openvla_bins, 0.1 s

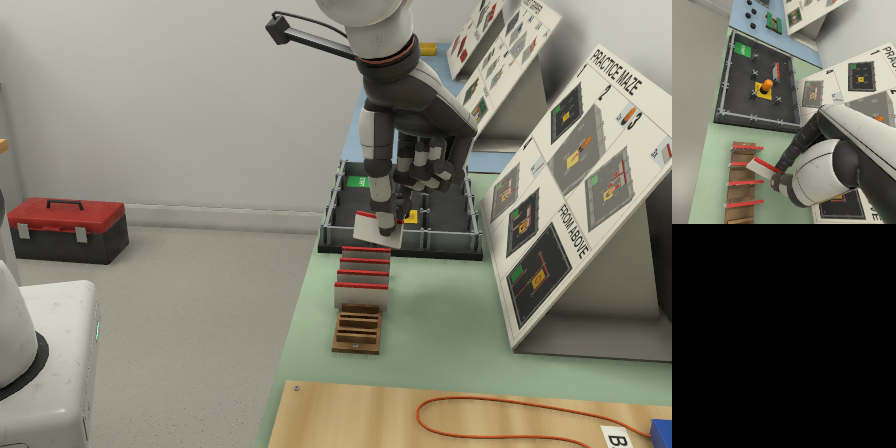R 67 -8 822, -8 96 26, 58 -17 79, 0, tips 22 57 176, 23 77 178, 9 62 91, -14 59 81, -31 59 73. Camera 442, 1 -91 -41

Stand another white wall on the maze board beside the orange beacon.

131 124 138 126 142 134 0 128 128 128 128 128 128 128 128 128 128 128 128 128 128 128
